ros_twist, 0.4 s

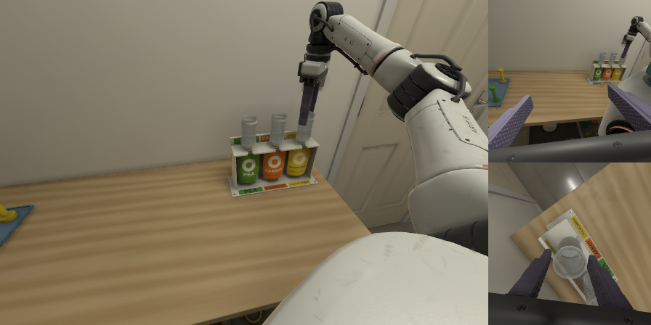R 436 -616 1113, 0 0 -100, -29 96 0, 62. L 149 273 1325, 68 -65 -34, -61 -76 25, 128. Base. Head -43 36. Camera 134 -60 1369, 59 -55 -59, -68 -73 0

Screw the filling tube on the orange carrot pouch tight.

right_twist: {linear: {x: 0.000, y: 0.000, z: 0.000}, angular: {x: 0.00, y: 0.00, z: 1.95}}
right_gripper: {position: 0.062}
left_twist: {linear: {x: 0.000, y: 0.000, z: 0.000}, angular: {x: 0.00, y: 0.00, z: 0.00}}
left_gripper: {position: 0.128}
cmd_vel: {linear: {x: 0.000, y: 0.000}, angular: {z: 0.000}}
head: {pan: 0.00, tilt: 0.00}
